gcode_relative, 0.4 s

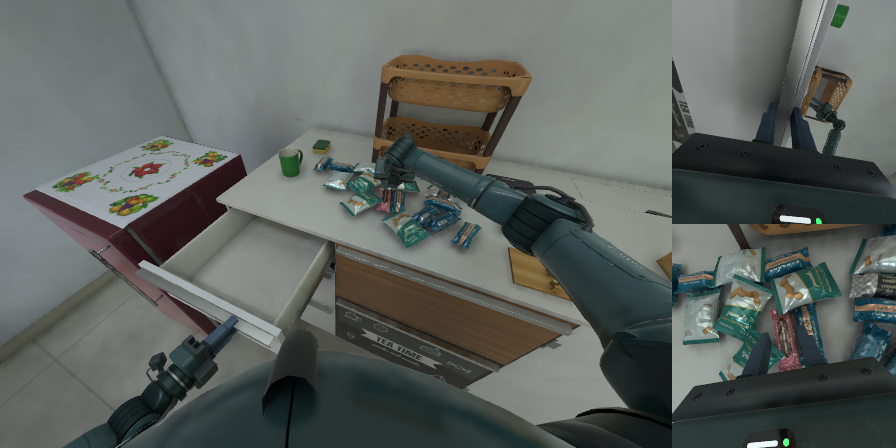R 707 -278 1022, 60 -21 -77, -34 -94 0, 37. L 363 206 880, 78 -60 -16, 13 -9 99, 20. Base. Head -8 44. Camera 111 -12 1433, 71 -10 -69, -14 -99 0

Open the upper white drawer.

T1 G91 G1 X21.8 Y0.7 Z-16.1 A-0.3 B0.1 C-1.8 S37.1
T2 G91 G1 X-37.8 Y24.2 Z0.0 A0.0 B0.0 C0.0 S0.3
